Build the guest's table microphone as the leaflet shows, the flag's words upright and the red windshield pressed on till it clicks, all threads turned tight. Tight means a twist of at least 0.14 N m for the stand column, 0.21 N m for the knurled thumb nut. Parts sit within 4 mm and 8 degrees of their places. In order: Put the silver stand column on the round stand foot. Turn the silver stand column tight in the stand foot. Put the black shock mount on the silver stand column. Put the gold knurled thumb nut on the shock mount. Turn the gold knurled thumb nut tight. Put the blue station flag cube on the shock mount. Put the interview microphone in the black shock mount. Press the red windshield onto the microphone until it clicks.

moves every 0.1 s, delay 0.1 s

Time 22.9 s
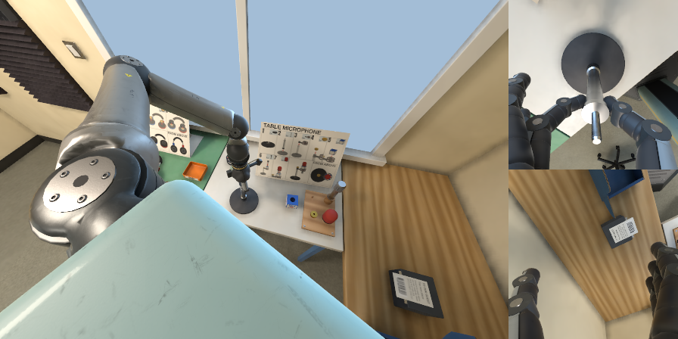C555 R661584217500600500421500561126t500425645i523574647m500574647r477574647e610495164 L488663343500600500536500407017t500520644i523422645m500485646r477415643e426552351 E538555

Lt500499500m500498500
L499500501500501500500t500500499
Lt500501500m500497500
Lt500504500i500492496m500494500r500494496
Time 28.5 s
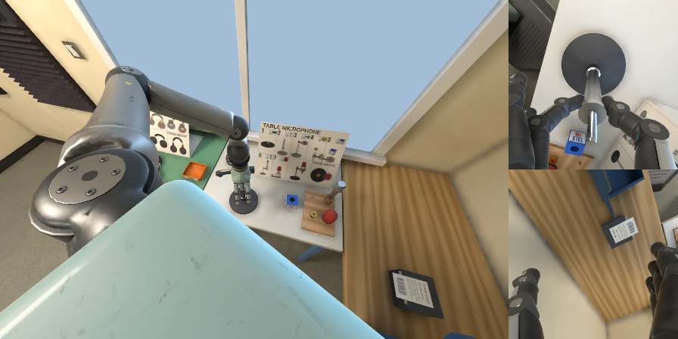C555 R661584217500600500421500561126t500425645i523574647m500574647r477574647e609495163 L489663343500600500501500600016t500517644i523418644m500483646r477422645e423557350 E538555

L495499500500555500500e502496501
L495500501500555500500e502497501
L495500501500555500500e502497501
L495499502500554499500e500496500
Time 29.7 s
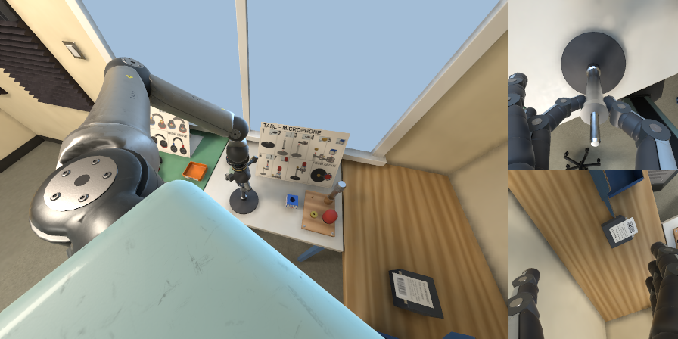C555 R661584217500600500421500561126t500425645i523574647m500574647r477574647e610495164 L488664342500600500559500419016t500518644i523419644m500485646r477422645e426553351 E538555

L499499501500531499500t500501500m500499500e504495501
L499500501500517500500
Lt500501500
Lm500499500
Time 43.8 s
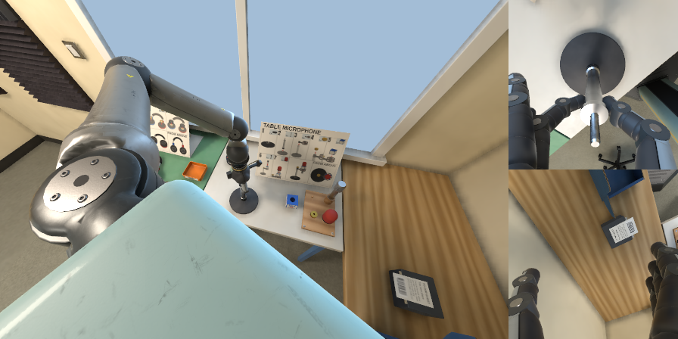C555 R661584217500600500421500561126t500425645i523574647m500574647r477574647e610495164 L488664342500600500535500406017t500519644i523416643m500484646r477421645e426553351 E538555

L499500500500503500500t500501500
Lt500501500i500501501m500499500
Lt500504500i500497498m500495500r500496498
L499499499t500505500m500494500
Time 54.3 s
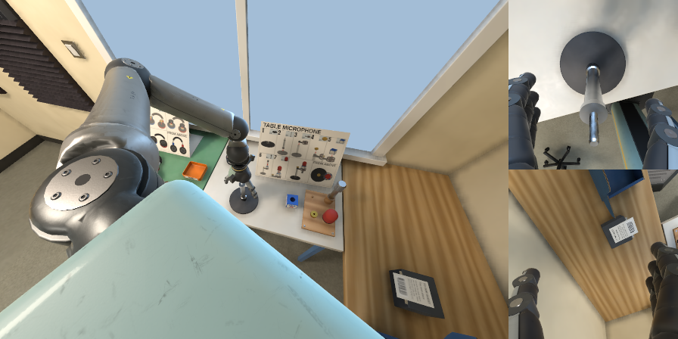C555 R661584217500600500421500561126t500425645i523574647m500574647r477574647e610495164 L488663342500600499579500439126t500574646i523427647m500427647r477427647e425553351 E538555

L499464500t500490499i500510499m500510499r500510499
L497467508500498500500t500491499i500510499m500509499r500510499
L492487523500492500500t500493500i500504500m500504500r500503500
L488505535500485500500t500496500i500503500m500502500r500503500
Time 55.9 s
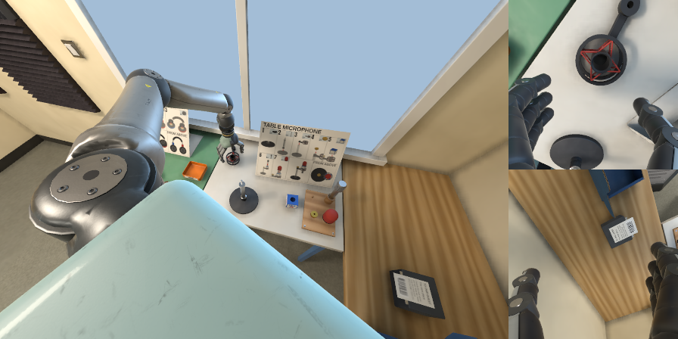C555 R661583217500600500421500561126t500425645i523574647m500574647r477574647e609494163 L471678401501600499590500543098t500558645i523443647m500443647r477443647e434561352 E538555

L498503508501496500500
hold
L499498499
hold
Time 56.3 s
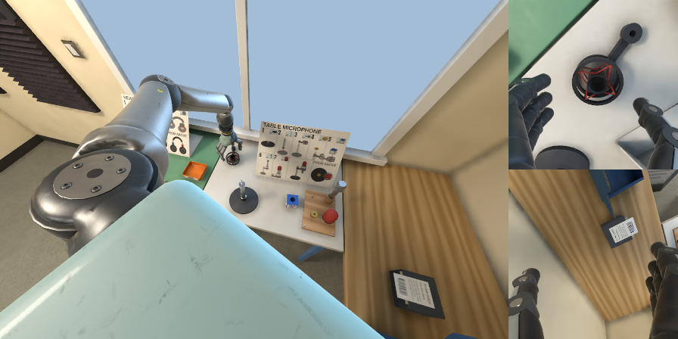C555 R661583217500600500421500561126t500425645i523574647m500574647r477574647e609494163 L469680406500600500586500551098t500558645i523443646m500443647r477443647e438564353 E538555

hold
Re504496502 L501507502e514504501
L502514504t500497500i500502500m500501500r500501500
L502519503t500498500i500501500m500500499r500499500
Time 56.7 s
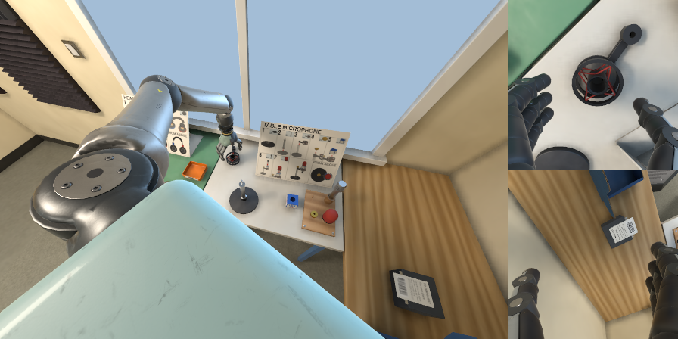C555 R661584217500600500421500561126t500425645i523574647m500574647r477574647e610495163 L469682407500600500586500551098t500558645i523443646m500443647r477443647e440565353 E538555

L500519501t500492500i500504500m500503500r500503500
L500517501t500500499i500502500m500501500r500501500
L499515500t500501500m500502500
L499509498t500492501i500506501m500507501r500505501
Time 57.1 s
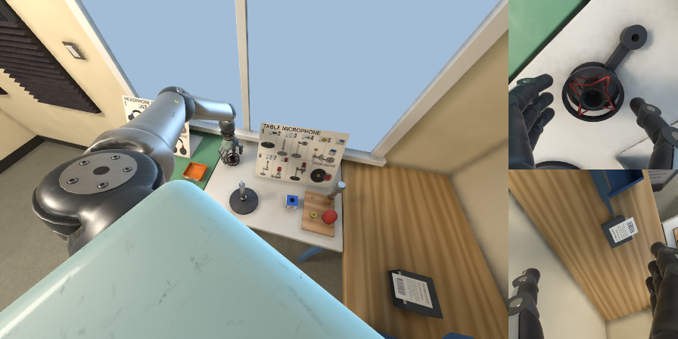C555 R661585217500600500421500561126t500425645i523574647m500574647r477574647e610495163 L470692408500600500586500551091t500554645i523446646m500445646r477444647e446572353 E538555

Lt500501500i500501500m500502500r500501500
Lt500498500i500502500m500502500r500501500
Lt500492500i500505500m500505500r500504500
Lt500500499i500503500m500503500r500502500
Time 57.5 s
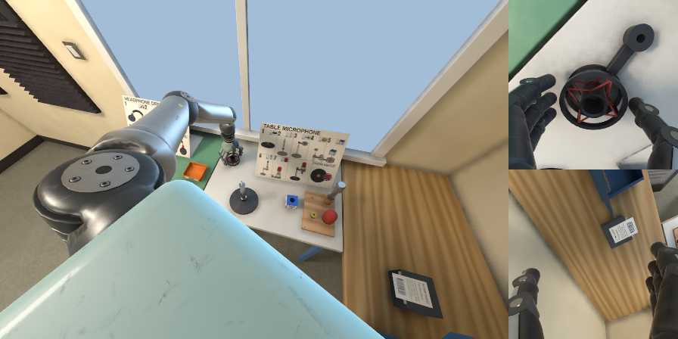C555 R661585217500600500421500561126t500425645i523574647m500574647r477574647e610495163 L470694408500600500586500551087t500553646i523448647m500448647r477446647e448574352 E538555

Lt500498500i500505500m500505500r500504500
Lt500499500i500505500m500505500r500503500
Lt500498500r500504500
Lt500497500i500505500m500505500r500504500
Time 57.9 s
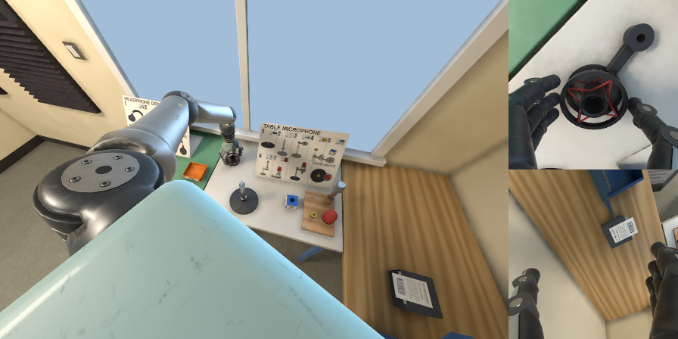C555 R661585217500600500421500561126t500425645i523574647m500574647r477574647e610495163 L470694408500600500586500551078t500550645i523455647m500454647r477451647e448574352 E538555

Lt500502500i500505500m500499500r500504500
Li500505500m500499500r500504500
Li500505500r500504500
Li500505500r500504500
Li500505500r500504500
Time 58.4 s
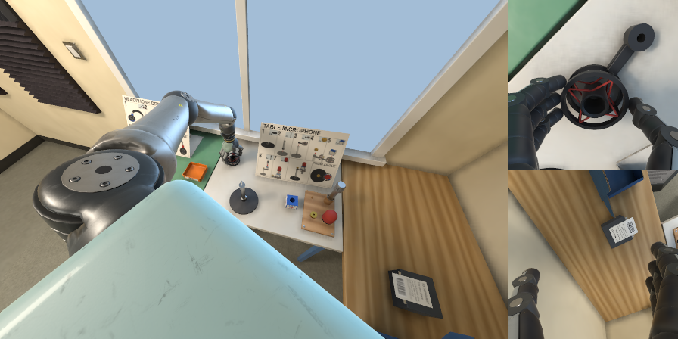C555 R661585217500600500421500561126t500425645i523574647m500574647r477574647e610495163 L470694408500600500586500551080t500551645i523461647m500454647r477456647e447574352 E538555

Li500505500r500505500
Li500500499r500505500
Li500499500r500505500
Lr500505500
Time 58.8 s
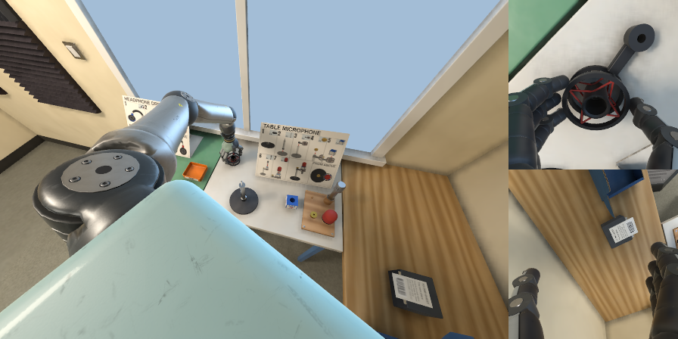C555 R661585217500600500421500561126t500425645i523574647m500574647r477574647e610495163 L470694408500600500586500551081t500552645i523463647m500454647r477461647e447574352 E538555

Lt500496500i500501500r500501500
Lt500482499i500508499m500507500r500506499
Lt500469496i500514498m500514499r500513498
Lt500463492i500518496m500518498r500520496
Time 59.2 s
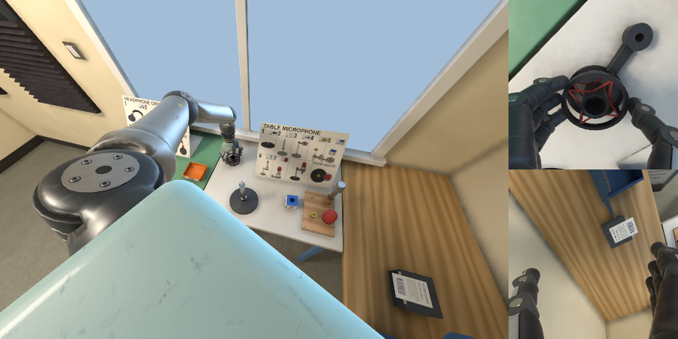C555 R661585217500600500421500561126t500425645i523574647m500574647r477574647e610495163 L470694408500600500586500551075t500548645i523464647m500456647r477462647e448574352 E538555

Li500519496
Lt500465492i500521496m500519498r500523495
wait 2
L501489498
L502479495500499500500
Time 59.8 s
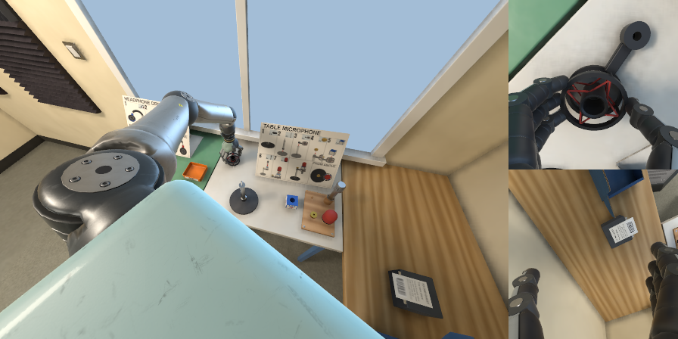C555 R661585217500600500421500561126t500425645i523574647m500574647r477574647e610495163 L470694408500600500586500551073t500547645i523464646m500456647r477462647e448574352 E538555

L506471488500496500500
L511469481500491500500
L511473481500482500500
L509479484500474500500
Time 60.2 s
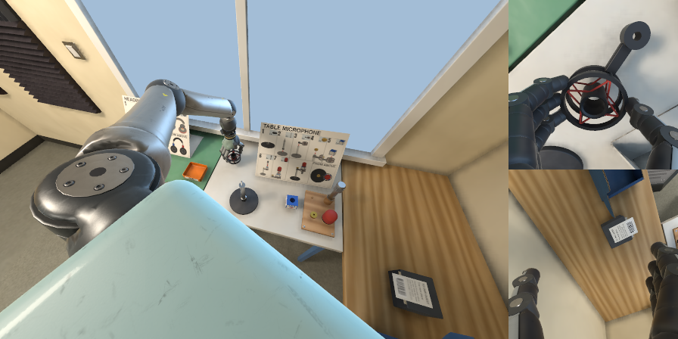C555 R661585217500600500421500561126t500425645i523574647m500574647r477574647e610495163 L473683403500600500582500557073t500547645i523464646m500456647r477462647e439566353 E538555

L510481484500469500500
L511481484499469500500
L511480482499469500500
L512478480500469500500
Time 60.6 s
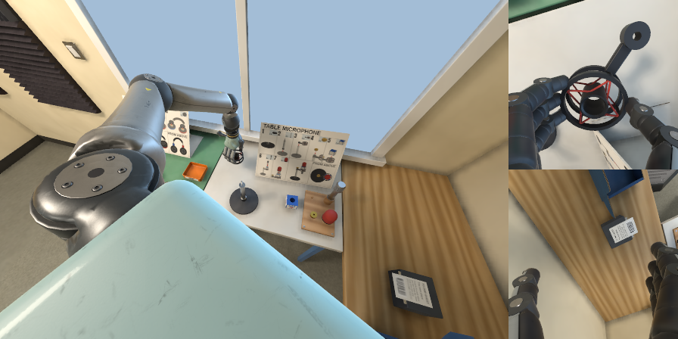C555 R661585217500600500421500561126t500425645i523574647m500574647r477574647e610495163 L478674396500600500550500586073t500547645i523464646m500456647r477462647e432563352 E538555

L513476478500469500500
L513475477499469500500
L514475477499469500500e497492500
L515476476499469500500e498492500
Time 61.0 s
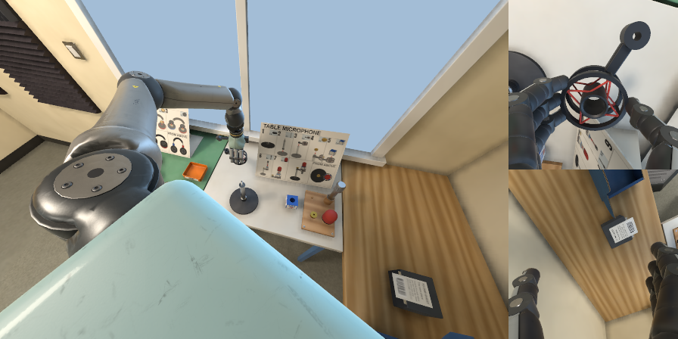C555 R661585217500600500421500561126t500425645i523574647m500574647r477574647e610495163 L483664388500600500506500600073t500547645i523464646m500456647r477462647e428560351 E538555

L514476477499469501500e501493501
L514475477499468501500
L514476478500469500500
L512478478500469500500e503490502
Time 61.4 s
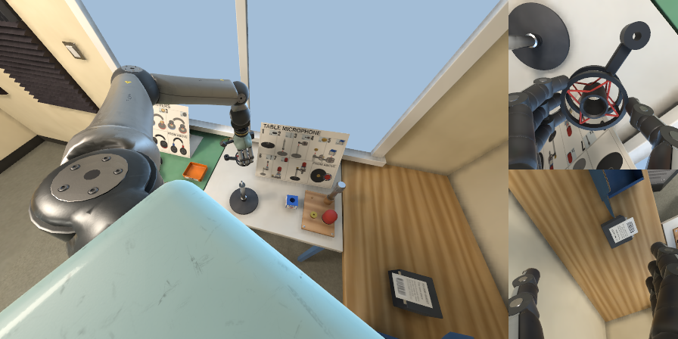C555 R661585217500600500421500561126t500425645i523574647m500574647r477574647e610495163 L490654378500600500460500591072t500547645i523464646m500457647r477462647e426557351 E538555

L511480479499469500500e505482503
L511481481499469500500e508479504
Re501498502 L510483483499468500500e509480504
L510486484500470500500e509485502
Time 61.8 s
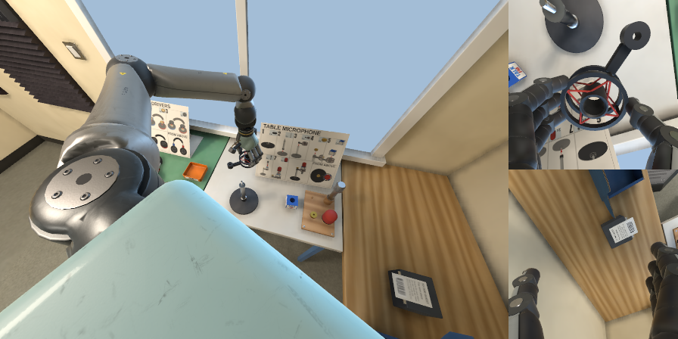C555 R661586217500600500421500561126t500425645i523574647m500574647r477574647e610496163 L495646369500600500422500563072t500547645i523464646m500457647r477462647e428551351 E538555

L509487483500473500500e507488502
L509488483499477500500e510491502
L508496485499487500500e509495503
L507503487500496500500e510500503
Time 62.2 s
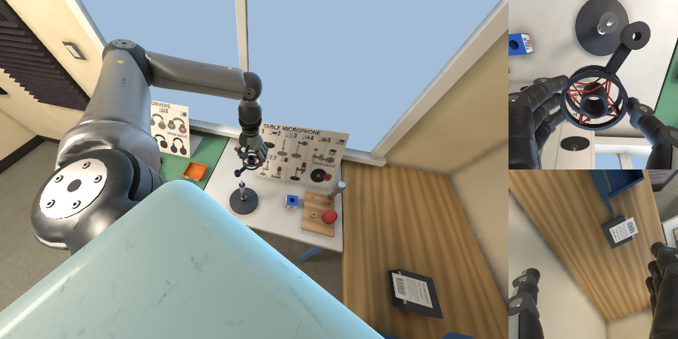C555 R661585217500600500421500561126t500425645i523574647m500574647r477574647e610495164 L500639362501600500404501526072t500547645i523464646m500457647r477462647e430545352 E538555

L504504491
hold
hold
L499499500
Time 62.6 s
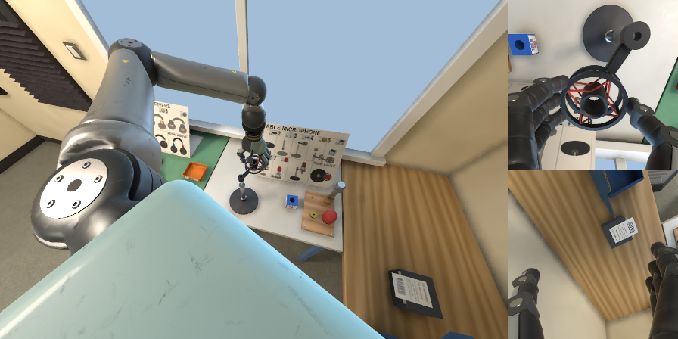C555 R661585217500600500421500561126t500425645i523574647m500574647r477574647e610495163 L502641358501600500403501523072t500547645i523464646m500457647r477462647e432545353 E538555

L499500500
L499505499
L499509499499500499500
L499507499
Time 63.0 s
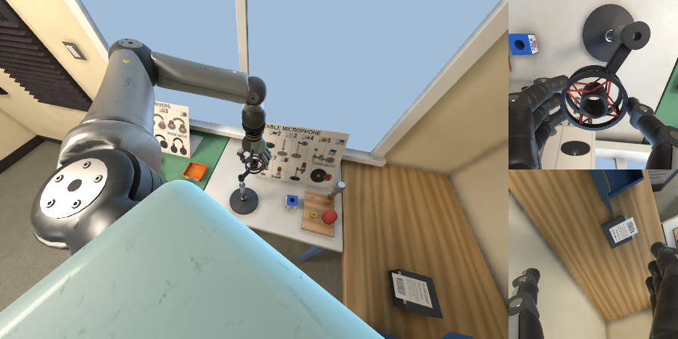C555 R661585217500600500421500561126t500425645i523574647m500574647r477574647e610495163 L502642358501600500403501523072t500547645i523464646m500457647r477462647e433545353 E538555

hold
hold
hold
hold
L499500500
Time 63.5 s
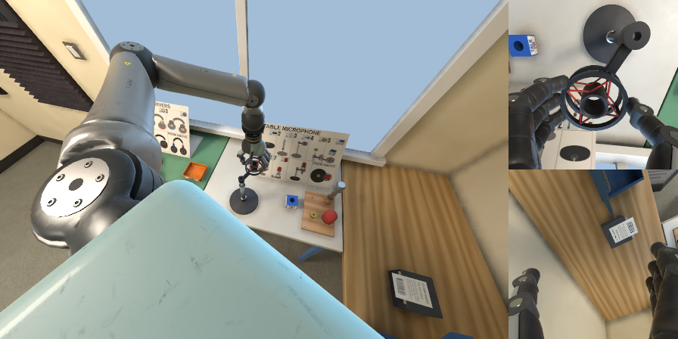C555 R661585217500600500421500561126t500425645i523574647m500574647r477574647e610495163 L502644358502600499403502523072t500547645i523464646m500457647r477462647e432546353 E538555

L499502500
L499504499
L499504499
L499504499
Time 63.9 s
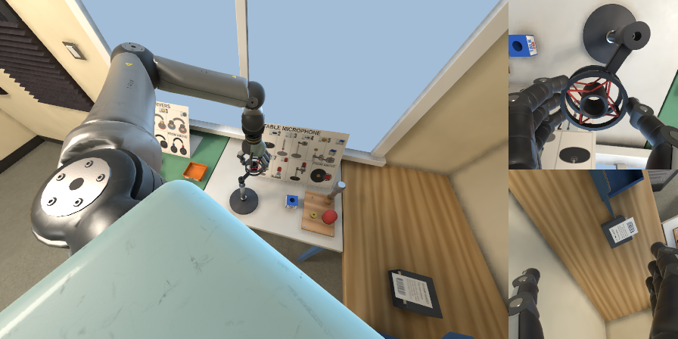C555 R661585217500600500421500561126t500425645i523574647m500574647r477574647e610495163 L502645358502600499403502523072t500547645i523464646m500457647r477462647e432547353 E538555

L499504499
L499504500
L499504500
L499504499
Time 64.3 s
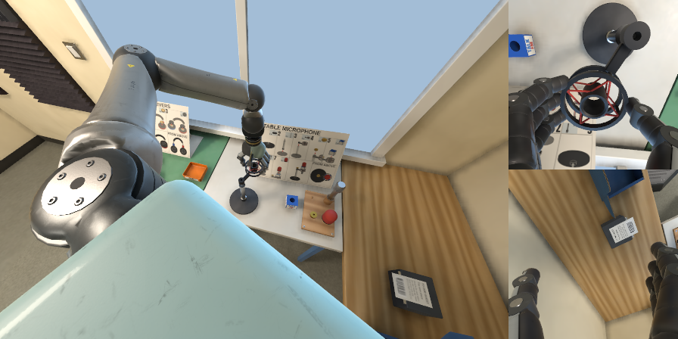C555 R661585217500600500421500561126t500425645i523574647m500574647r477574647e610495163 L502647359502600499403502523072t500547645i523464646m500457647r477462647e433548353 E538555

L499504499
L499504499
L499504499
L499504499
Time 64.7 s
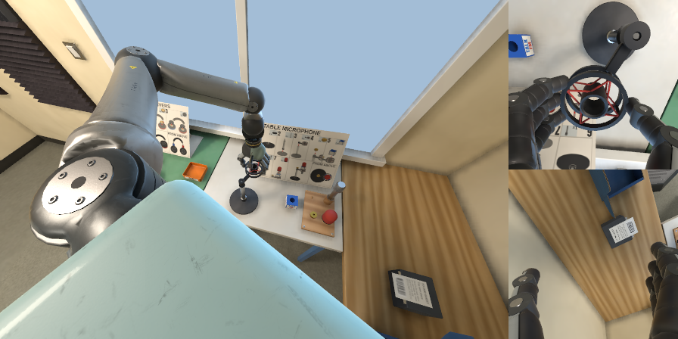C555 R661585217500600500421500561126t500425645i523574647m500574647r477574647e610495163 L502649358502600499403502523072t500547645i523464646m500457647r477462647e433549353 E538555

L499504499
L499504500
L498504500
L498504499
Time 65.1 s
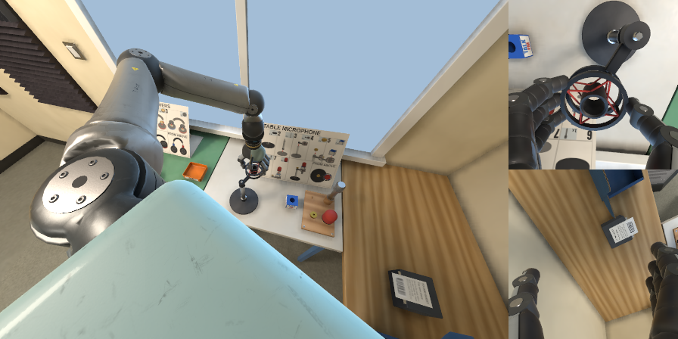C555 R661585217500600500421500561126t500425645i523574647m500574647r477574647e610495163 L502652358502600499403502523072t500547645i523464646m500457647r477462647e434550353 E538555

L499503499
hold
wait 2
Lt500469496i500514499m500516498r500518497
Lt500486502i500495503m500505502r500497503
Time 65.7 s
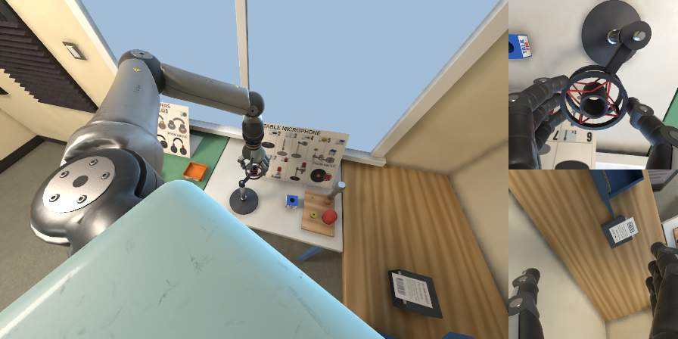C555 R661585217500600500421500561126t500425645i523574647m500574647r477574647e610495163 L502653358501600499403502523072t500547645i523464646m500456647r477462647e434550354 E538555

Lt500506505i500469502m500492503r500465499
Lt500522503i500442487m500476501r500447489
Lt500529498i500449484m500474498r500451484
Lt500523496i500465482r500467483
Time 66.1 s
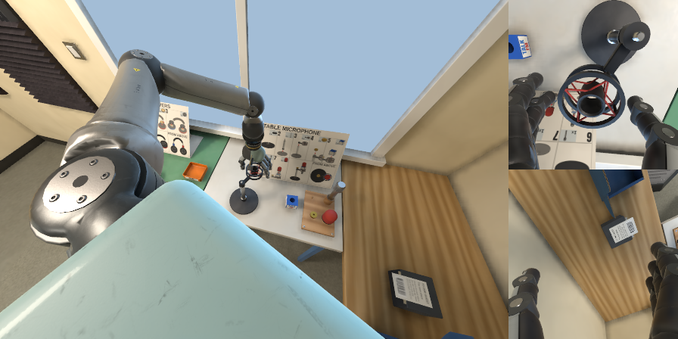C555 R661585217500600500421500561126t500425645i523574647m500574647r477574647e610495163 L502653358501600499403502523100t500557649i523422645m500440650r477422644e434550354 E538555

Lr500484489
Li500492493r500492493
Lt500504499
L499494500t500498499m500503500
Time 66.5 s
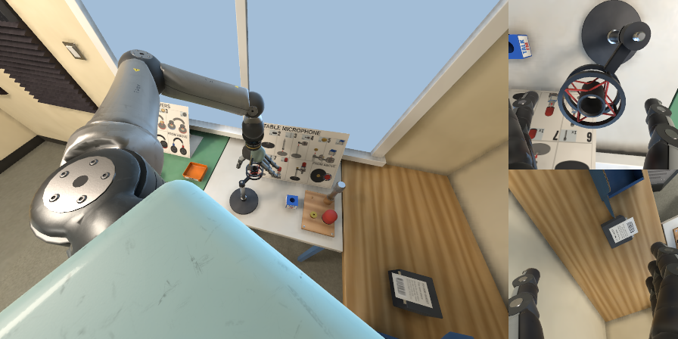C555 R661585217500600500421500561126t500425645i523574647m500574647r477574647e610495163 L502653358502600499403502523126t500574646i523399631m500426647r477401632e434550354 E538555

L499485499t500494500m500507500
L503473497t500490500m500510500
L512462493t500490500m500510500e507480502
L521466488500505500500t500491499m500510499e521475504
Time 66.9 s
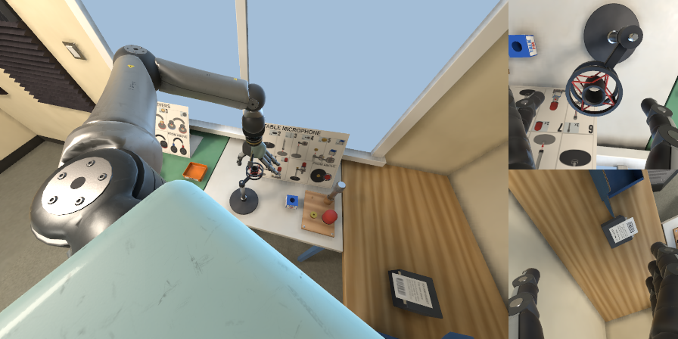C555 R661585217500600500421500561126t500425645i523574647m500574647r477574647e610495163 L503644357502600499403502523114t500567646i523402633m500435647r477402633e433548353 E538555

L529480484501515501500t500493499m500510499e534479506
L535495481500523501500t500494500m500511500
L540505479500528500500t500494500m500511500
L544513476500529500500t500493500m500511501
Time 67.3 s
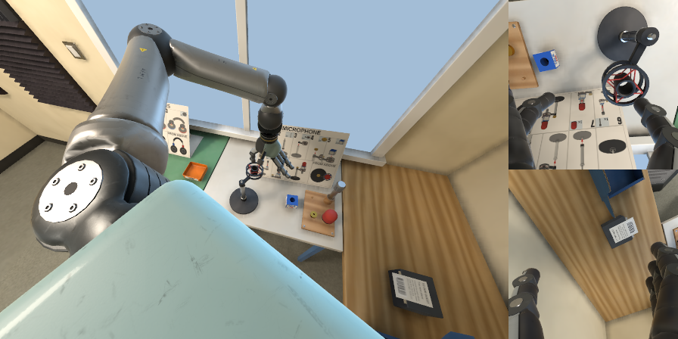C555 R661585217500600500421500561126t500425645i523574647m500574647r477574647e610495164 L517637351501600499412501547093t500559645i523402633m500448646r477402633e445539356 E538555

L547519474500529500500t500492499m500511500
L548522474501528500500t500491500m500512500e562508496
L549524473501528499500t500491500m500512500e562509491
L549523473500528499500t500491500m500505500
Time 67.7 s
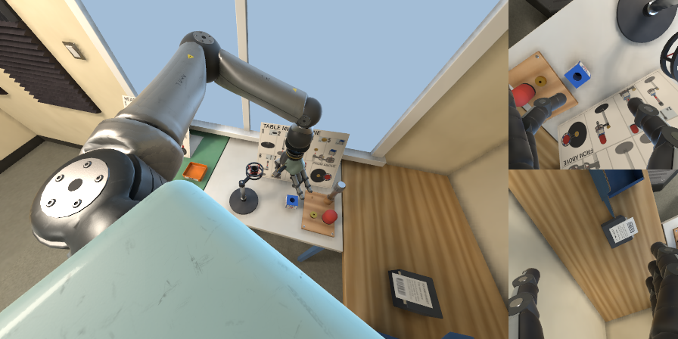C555 R661585217500600500421500561126t500425645i523574647m500574647r477574647e610495163 L538646339500600500440500580071t500550645i523402633m500462647r477402633e470543356 E538555

L549525473500529499500t500491500m500505500
L545526476501528499500t500491500m500504500
L540529479501529499500t500491500
L535531481500525499500t500494500m500501500
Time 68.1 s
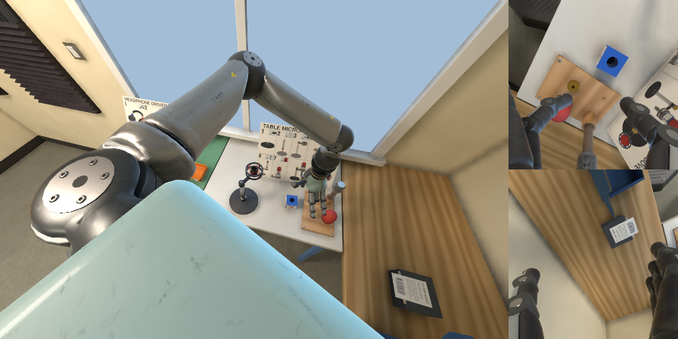C555 R660585217500600500421500561126t500425645i523574647m500574647r477574647e609495163 L559658328499600500480500598055t500541645i523402633m500468647r477402633e495549348 E538555

L528534484500518499500t500492499i500497497m500513497r500497497
L521537488501510499500t500499500i500496496m500501500r500496496
L515540492t500497500m500498500
L509537495t500498500
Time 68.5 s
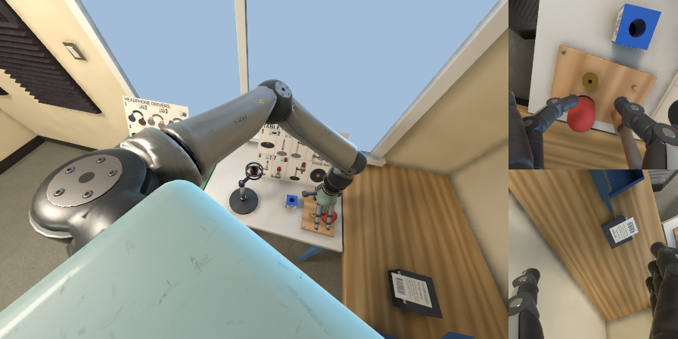C555 R660585217500600500421500561126t500425645i523574647m500574647r477574647e609495164 L571674321499600501503499600043t500535645i523402634m500474646r477403634e511559338 E538555

L503529498500500499500
L500518499
L498507500
hold
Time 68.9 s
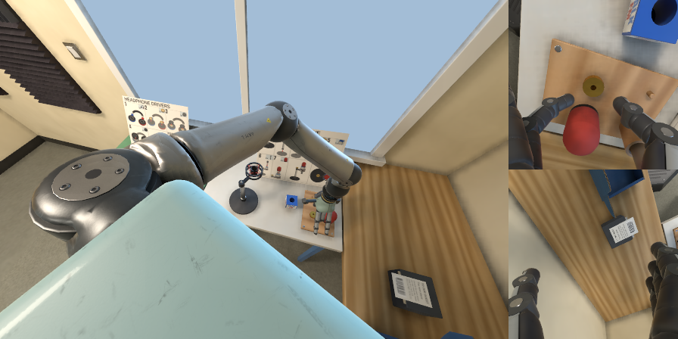C555 R660585217500600500421500561126t500425645i523574647m500574647r477574647e609495163 L574685321500600500503500600046t500533645i523402634m500470646r477403634e515569332 E538555

hold
hold
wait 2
L498499501
hold
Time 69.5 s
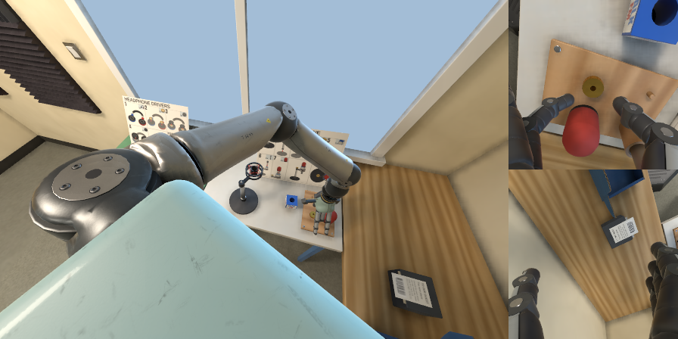C555 R660585217500600500421500561126t500425645i523574647m500574647r477574647e609495164 L573686321500600501503499600046t500533645i523402634m500470646r477402634e514569333 E538555

hold
hold
L498505499
L497511499t500498500m500501500
L497515499t500497499m500505499
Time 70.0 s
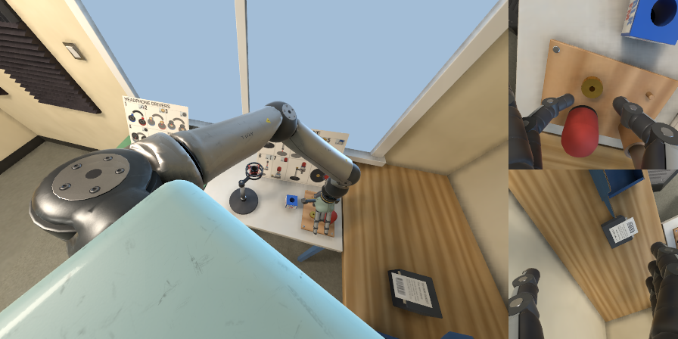C555 R660585217500600500421500561126t500425645i523574647m500574647r477574647e609495164 L573686321500600501503499600046t500533645i523402634m500470646r477403634e514570332 E538555

L499515499t500499500m500501500
L498514499
L498511500
L499507500
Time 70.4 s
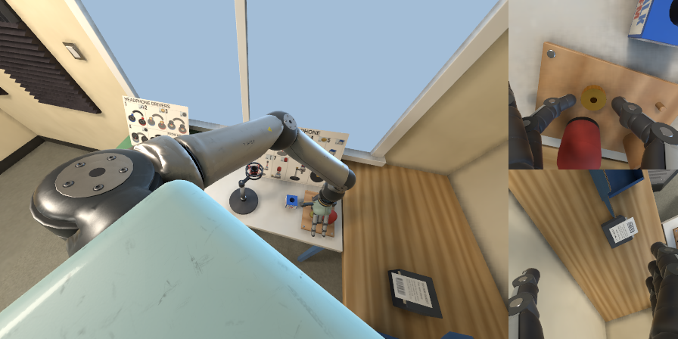C555 R660585217500600500421500561126t500425645i523574647m500574647r477574647e609495164 L573693321500600500503500600042t500531645i523402634m500472646r477403634e515574330 E538555

L499502500
hold
Lt500498500m500501500
Lt500495500m500505500
Lt500492500m500508500
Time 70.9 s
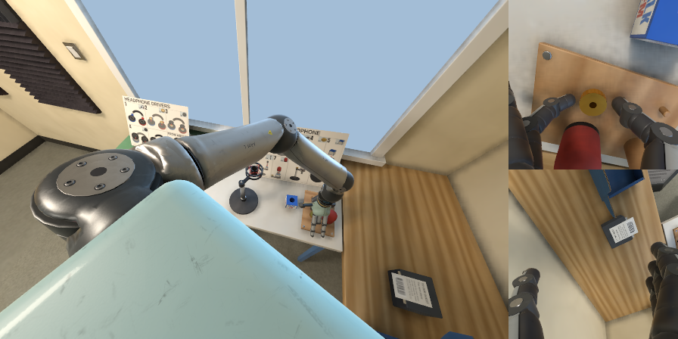C555 R660585217500600500421500561126t500425645i523574647m500574647r477574647e609495164 L573695321500600500503500600043t500531645i523402634m500471646r477402634e515576329 E538555

Lt500490500m500510500
Lt500496499m500505499
Lt500492497i500498498m500513495r500498498
Lt500486495i500501501m500522491r500501501
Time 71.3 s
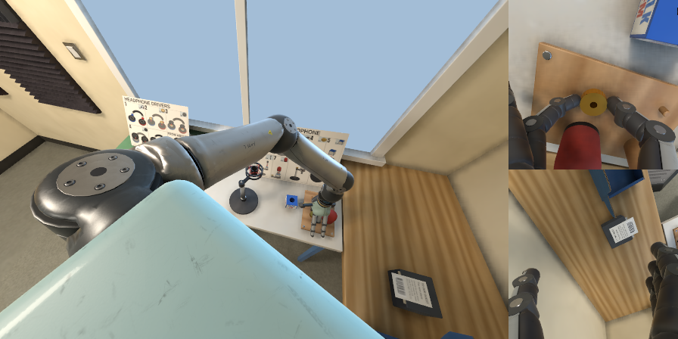C555 R660585217500600500421500561126t500425645i523574647m500574647r477574647e609495164 L573695321500600501503499600029t500524645i523402634m500478647r477403634e515576329 E538555

Lt500484495i500504503m500523491r500504503
Lt500484494i500505503m500523491r500505503
Lt500483494i500505503r500505503
Lt500489497i500507504m500516495r500507504
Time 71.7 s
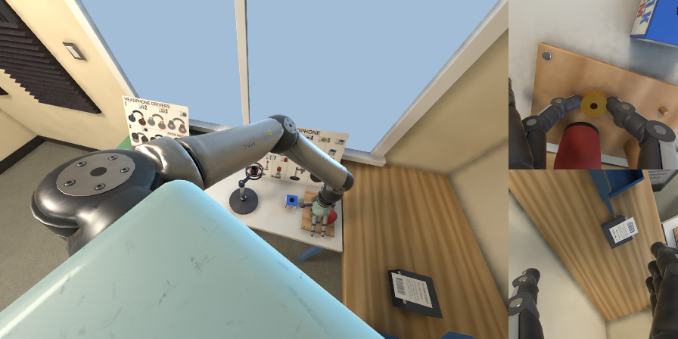C555 R660585217500600500421500561126t500425645i523574647m500574647r477574647e609495164 L573695321500600500503500600026t500523644i523407637m500480645r477407637e515576329 E538555

Lt500494499i500507504m500509498r500507504
Li500507504m500510497r500507504
L498498500i500507504r500507504
L497491500t500493498i500507503r500507503
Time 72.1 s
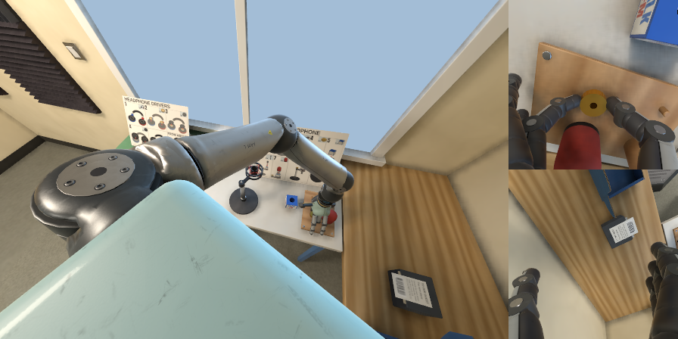C555 R660585217500600500421500561126t500425645i523574647m500574647r477574647e609495164 L573695321500600500503500600027t500524645i523415641m500479646r477415642e515576329 E538555

L494482501
L484475504499498500500
L474471506499494500500t500492497i500501501m500512496r500501501e479477525
L468471508500485500500t500490497m500515495
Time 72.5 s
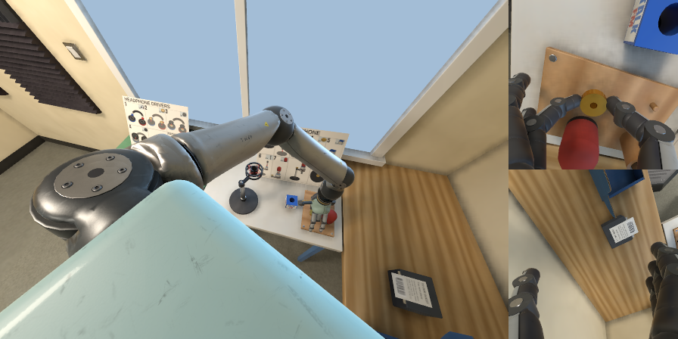C555 R660586217499600500421499561126t500425645i523574647m500574647r477574647e609495164 L570689321500600500502500600027t500524645i523422645m500479646r477422645e511571335 E538555

L465473508500476500500t500489496m500517494
L461473508499472501500t500487496m500520493
L457470510499471501500t500485495m500522491
L454469511500471501500t500484494m500524490
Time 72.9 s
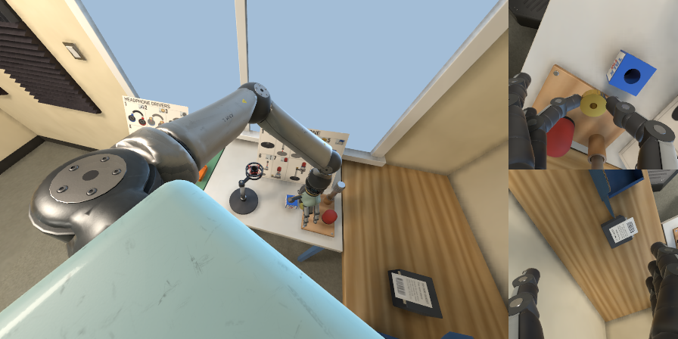C555 R660585217499600500421500561126t500425645i523574647m500574647r477574647e609495163 L555676325500600500470500596026t500523644i523422645m500479646r477422645e496564346 E538555

L450468511499471501500e449481520
L449467512499472500500
L450468512499472501500
L450468512500472501500
